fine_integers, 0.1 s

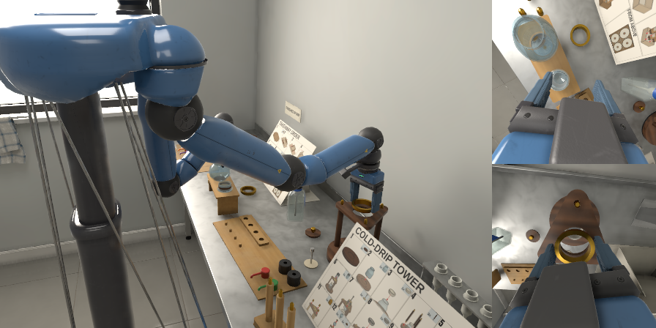R 695 -48 227, 8 2 -100, 27 -96 0, 75. L 387 428 203, 26 29 -92, 80 -59 4, 80. Base. Camera -8 -949 824, 29 87 -40, 95 -31 1
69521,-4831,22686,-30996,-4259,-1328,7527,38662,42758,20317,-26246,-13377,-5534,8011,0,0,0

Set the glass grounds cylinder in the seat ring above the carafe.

69527,-4827,22725,-31000,-4258,-1331,6535,35511,43388,17295,-25589,-14463,-4647,8011,-4,-4,-1
